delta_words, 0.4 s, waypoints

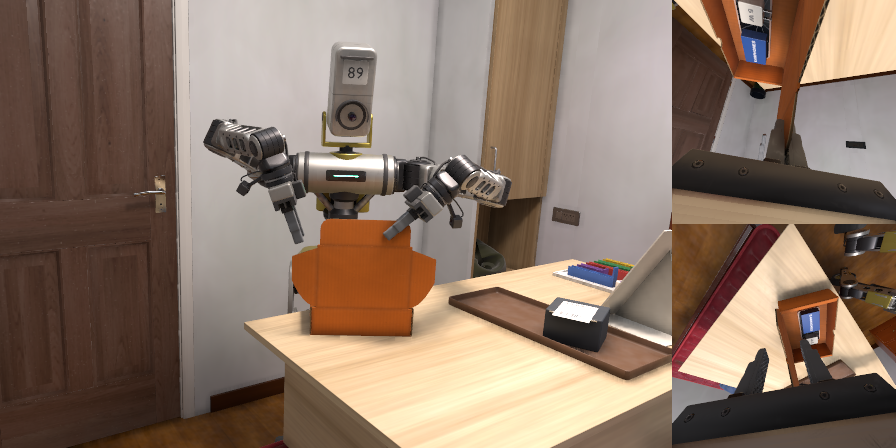R -73 275 1197, 34 94 2, -3 -1 100, 45. L 128 266 1204, -74 67 -8, 4 -8 -100, 2. Base. Camera 507, 1 20 98, 100 -4 0

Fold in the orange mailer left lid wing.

R near 1 L left 1 down 13 away 13 tipnear 34 tipright 2 close 1 B500500500
